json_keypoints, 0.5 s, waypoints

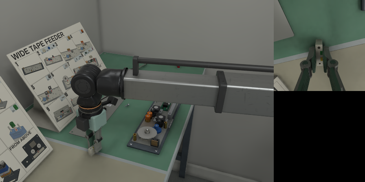R 910 161 22, 0 0 -100, -97 24 0, 11. Base. Camera 578 673 561, 30 -81 -50, -94 -35 0
{"arm": {"points": [909.8, 160.9, 142.5, 924.7, 156.9, 22.5, 894.4, 164.5, 22.5]}, "base": [0.0, 0.0, 0.000]}

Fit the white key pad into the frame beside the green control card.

{"arm": {"points": [907.4, 153.0, 188.7, 920.4, 150.8, 68.7, 894.1, 154.8, 68.7]}}
